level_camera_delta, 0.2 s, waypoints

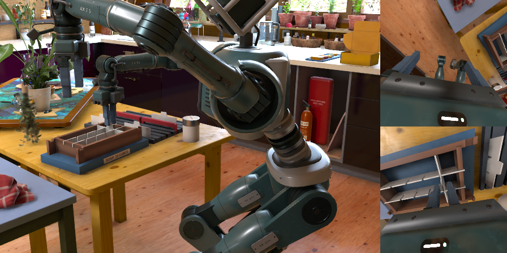R -292 458 1564, 0 100 0, 58 0 81, 18. L -294 234 1104, 0 100 0, 0 0 100, 110. Base. Camera 564, 0 29 96, 100 0 0

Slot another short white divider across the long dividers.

R563480590500501500500 L500500500 B500500500
